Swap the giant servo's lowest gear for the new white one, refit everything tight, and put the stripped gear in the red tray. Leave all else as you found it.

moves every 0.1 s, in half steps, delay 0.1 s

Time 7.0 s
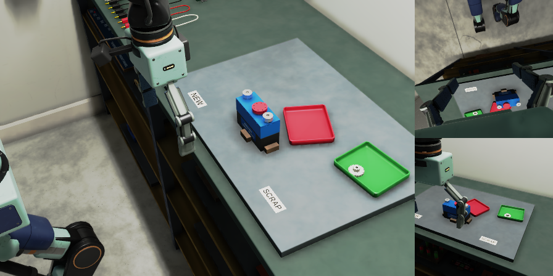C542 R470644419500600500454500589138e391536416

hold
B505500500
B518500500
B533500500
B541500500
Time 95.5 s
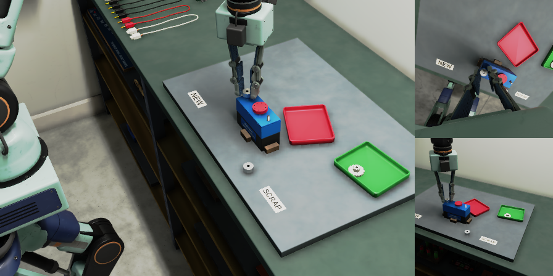C542 R507661467500600500589500454020e433547447

R500500500500492500500
R500500500500452500494
R500500500500408500500
R500500500500390500500
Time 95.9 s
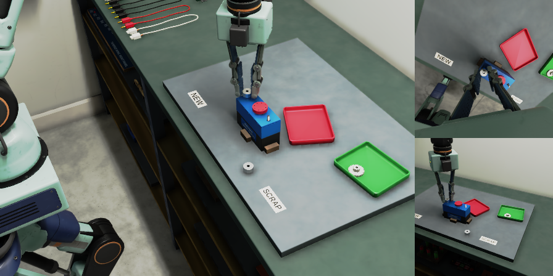C542 R507661467500600500597500477020e433547446

R500500500500386500500e511498472
R500500500500384500500
R500500500500384500500
R500500500500388500500
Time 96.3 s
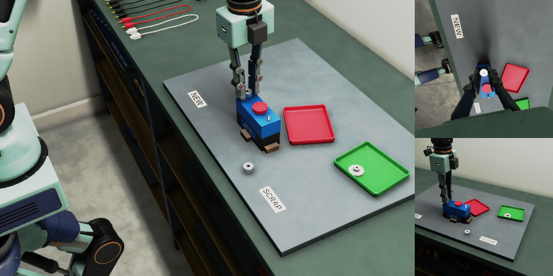C542 R507661467500600500580500560020e435547441

R500500500500388500500
R500500500500384500500
R500500500500388500500
R500500500500388500500
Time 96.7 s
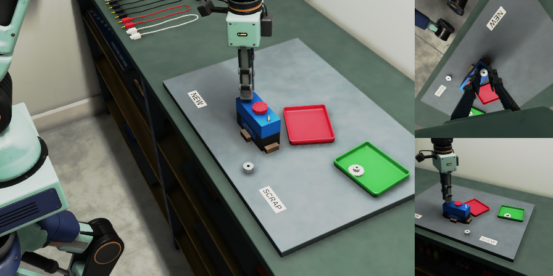C542 R507661467500600500508500600020e437547437

R500500500500386500500
R499500499500384500500
R499498499501386499500
R501498499501384499500
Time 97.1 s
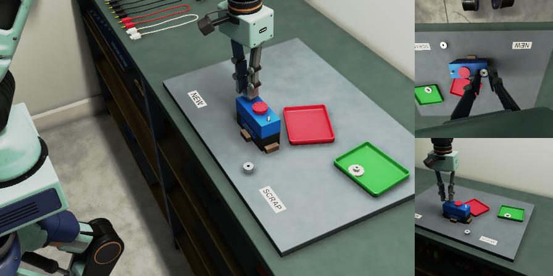C542 R506661467500600500429500570020e439548433

R501498499499388499500e513506470
R501500499499386499500
R501500499500384500500
R501500499500388500500
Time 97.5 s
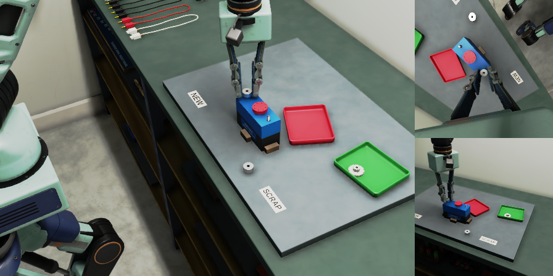C542 R506661467500600500400500492020e441549427

R501500499500392500500
R501500499501424499500
R501500499501458499510
R500500500499484499506
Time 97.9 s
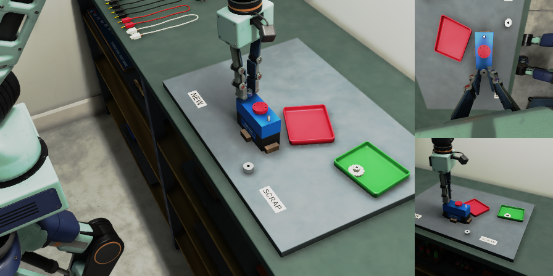C542 R507661467500600500426500432020e444550422

R500500500
R499500501500500500500
hold
R500500500
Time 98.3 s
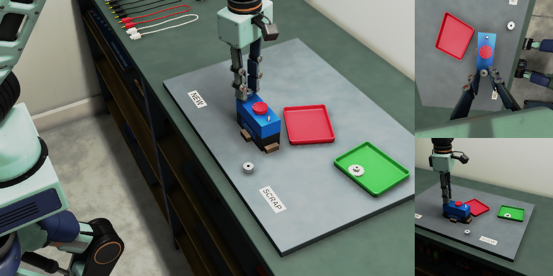C542 R507661467500600500429500429026e444551421

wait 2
R500500500500548500500
R500500500500598500500
R499500501500616500500
R500500500500616500500
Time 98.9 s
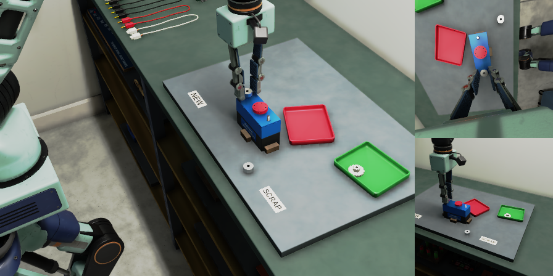C542 R507661467500600500409500459026e442550424

R500500500500618500500
R500500500500616500500
R500500500500616500500
R500500500500614500500
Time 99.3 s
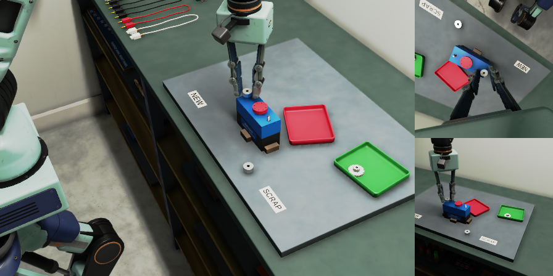C542 R507661467500600500410500544026e439548430

R499500501501616501500
R499500501501616501500
R500500500500616500500
R500500500500616500500
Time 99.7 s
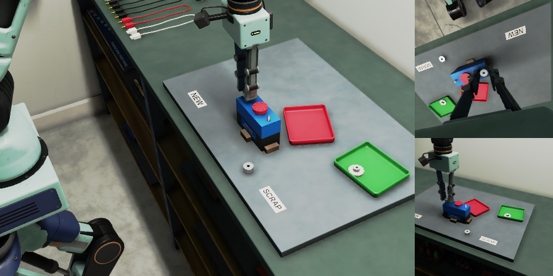C542 R506661467500600500477500597026e437547435

R500500500500618500500e493500516
R500500500500618500500
R500500500500614500500
R500500500500616500500
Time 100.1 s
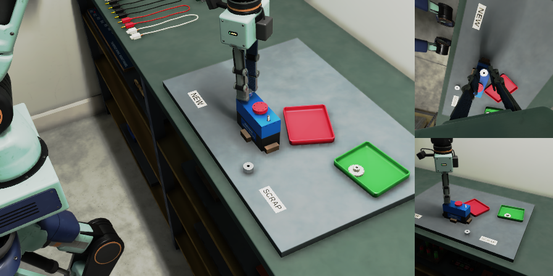C542 R507661467500600500560500580026e436547439

R500500500500616500500
R500500500500616500500
R500500500500614500500
R500500500500608500490
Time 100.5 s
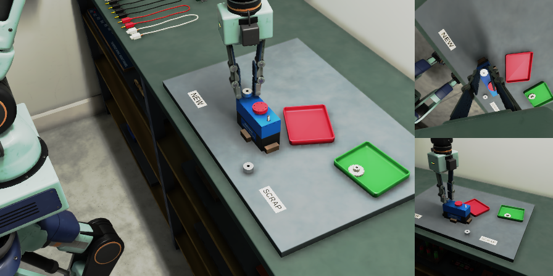C542 R507661467500600500600500504026e434547444

R500500500500570500500
hold
hold
R500500500500500500500
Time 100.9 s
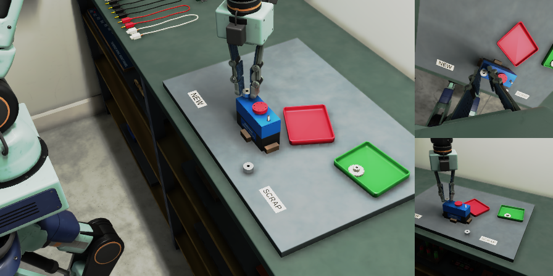C542 R507660467500600500589500454021e433548447

R500500500500500500494
R500500500500492500500
R500500500500450500500
R500500500500406500500
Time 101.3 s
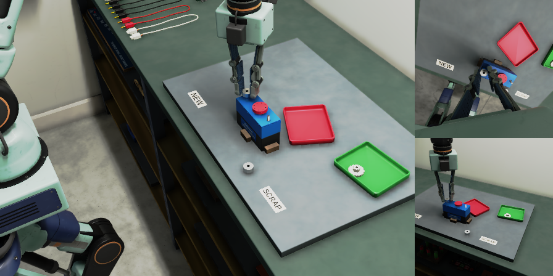C542 R507660467500600500590500456020e433548447

R500500500500388500500
R500500500500384500500
R501500499500384500500
R501500499500382500500e511498472
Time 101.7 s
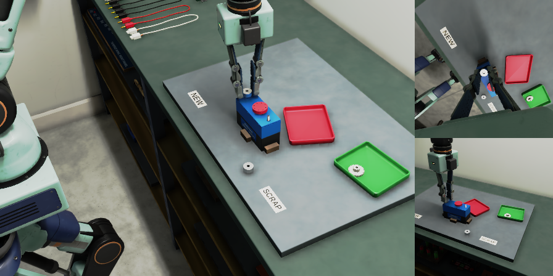C542 R507660467500600500595500531020e434547443

R501500499500382500500
R500500500500382500500
R500500500500384500500
R500500500500382500500
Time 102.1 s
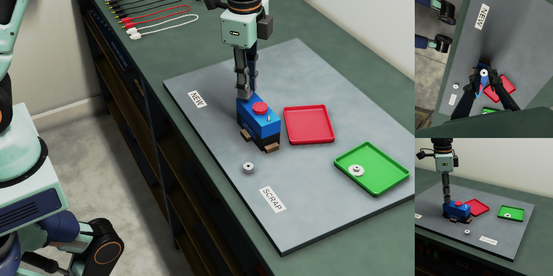C542 R507660467500600500537500593020e436547438

R500500500500382500500
R500500500501386499500
R500500500501382499500
R500500500499382499500
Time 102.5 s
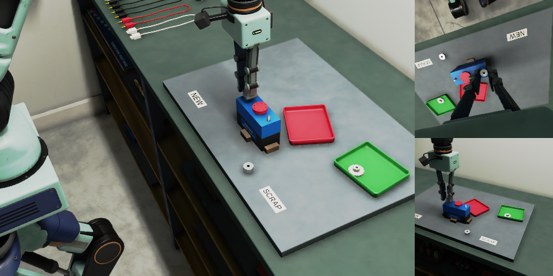C542 R507660467500600500452500587020e438547433

R500500500499384499500
R501500499500382500500e513506470
R501500499500384500500
R500498500500384500500
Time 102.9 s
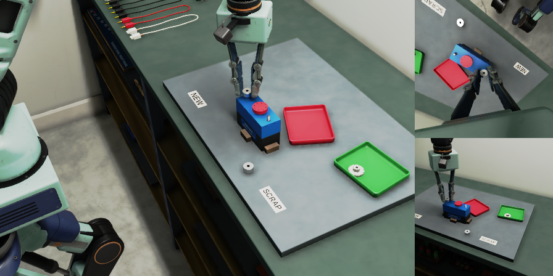C542 R507660467500600500402500518020e440548428

R500500500499382499500
R500500500500392500500
R500498500500432500500
R500496500500476500500
